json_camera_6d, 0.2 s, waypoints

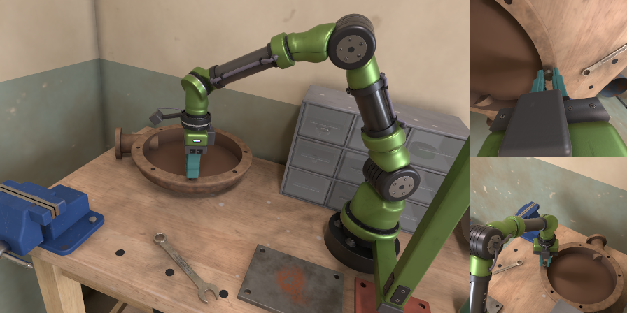R -107 34 773, -13 86 49, 21 51 -84, 18. Camera 542, 13 -86 -50
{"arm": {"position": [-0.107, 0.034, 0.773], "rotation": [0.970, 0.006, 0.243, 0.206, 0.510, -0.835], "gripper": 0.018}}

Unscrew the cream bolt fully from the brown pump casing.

{"arm": {"position": [-0.107, 0.034, 0.772], "rotation": [0.758, -0.236, 0.607, 0.639, 0.453, -0.622], "gripper": 0.000}}
